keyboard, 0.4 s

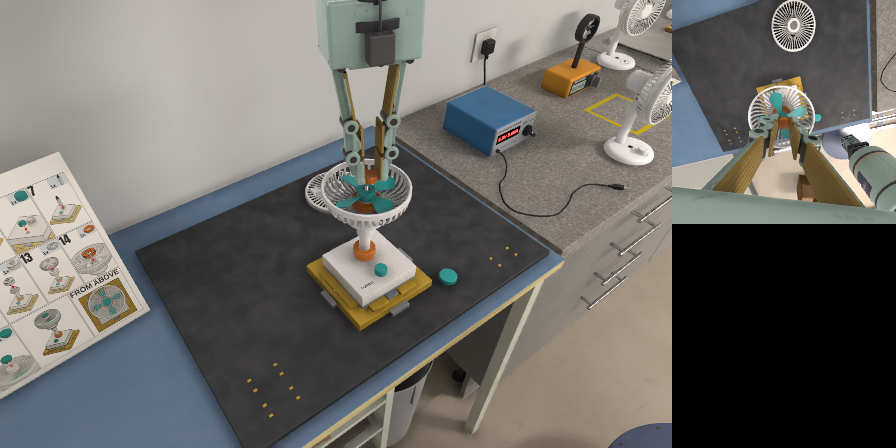R 43 428 575, 4 99 -10, 98 -1 22, 22. Camera 689, -1 69 72, 100 2 0

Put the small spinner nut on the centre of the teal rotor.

> a1 x5
